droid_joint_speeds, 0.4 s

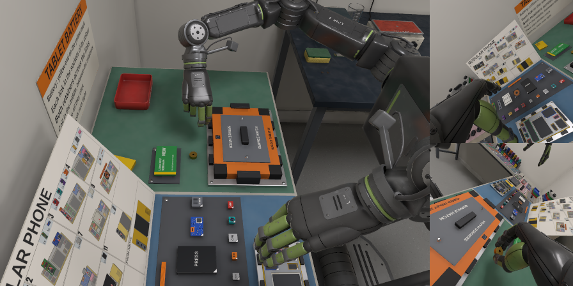R joints 104 34 -109 65 141 -74 -77, 545 -161 71, -1 0 -100, -14 99 0, 13, tips 16 32 124, 23 59 126, 6 61 125, -10 43 56, -22 42 51. L joints 113 70 -72 118 88 -97 47, 409 296 247, 0 0 -100, -100 0 0, 96, tips 15 12 123, 21 -106 124, 4 -106 125, -13 -107 122, -28 -104 102. Torso joints 334. Base. Camera 577 536 710, -7 -68 -73, -100 3 7

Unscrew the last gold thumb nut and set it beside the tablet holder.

[-0.22, 0.07, -0.02, 0.04, -0.10, 0.34, 0.07, 1.00, -0.003, 0.002, -0.001, 0.000, 0.000, 0.000, 0.000, 0.000, 0.000, 0.000, 0.000, 0.000, 0.000, 0.000, 0.000, 0.00, 0.00, 0.00, 0.00, 0.00, 0.00, 0.00, 0.00, 0.000, 0.000, 0.000, 0.000, 0.000, 0.000, 0.000, 0.000, 0.000, 0.000, 0.000, 0.000, 0.000, 0.000, 0.000, 0.000, 0.000, 0.000, 0.000]
